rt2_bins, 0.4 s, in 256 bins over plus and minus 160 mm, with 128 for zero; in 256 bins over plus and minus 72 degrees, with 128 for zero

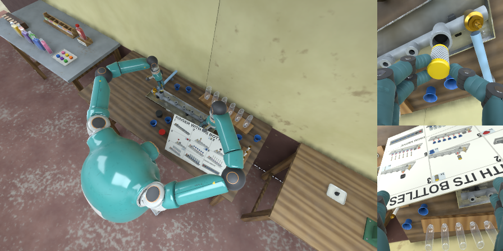R 468 -171 314, 0 0 -100, 0 100 0, 126, tips 0 -75 146, 12 74 147, -12 74 147. L 560 392 164, 13 -5 -99, 31 95 -1, 20, tips 0 19 145, 12 -19 147, -12 -18 146. Base. Camera 38 -390 1219, 36 33 -88, 71 -70 3

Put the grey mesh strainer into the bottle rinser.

0 128 128 128 128 128 128 0 128 128 128 128 128 128 128 128 128 129 127 125 128 128 128 243 128 128 128 128 128 128 128 128 128 128 128 128
